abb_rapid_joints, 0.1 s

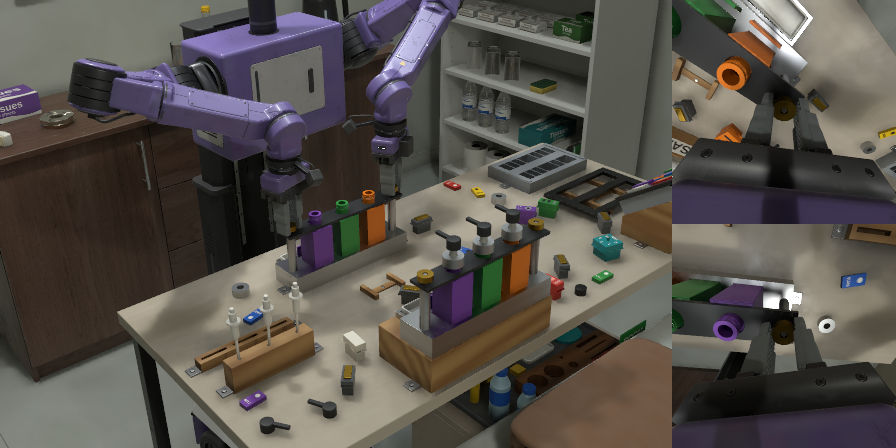R joints 135 57 43 131 -53 -83 -107, 381 -210 144, 0 0 -100, 22 -97 0, 26. L joints 129 22 53 117 -44 -70 120, 398 54 145, 1 0 -100, -42 91 0, 27. Torso joints 736. Base. Camera 1576 -1066 926, -68 56 -47, 65 76 -5
T_ROB_R: MoveAbsJ [134.9,57.1,43.2,131.4,-52.6,-83.3,-106.7], vmax, fine, tool0;
T_ROB_R: g_MoveTo 26.3;
T_ROB_L: MoveAbsJ [129.2,21.5,53.1,116.7,-43.5,-69.6,119.5], vmax, fine, tool0;
T_ROB_L: g_MoveTo 26.9;
Set_torso [736.0];
Set_base [0.0,0.0,0.0];

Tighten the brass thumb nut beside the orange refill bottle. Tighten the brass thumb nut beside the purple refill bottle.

T_ROB_R: MoveAbsJ [139.8,53.9,37.8,131.4,-51.7,-78.6,-77.5], vmax, fine, tool0;
T_ROB_R: g_MoveTo 0.0;
T_ROB_L: MoveAbsJ [122.9,25.7,58.7,116.7,-47.2,-75.7,91.5], vmax, fine, tool0;
T_ROB_L: g_MoveTo 0.4;
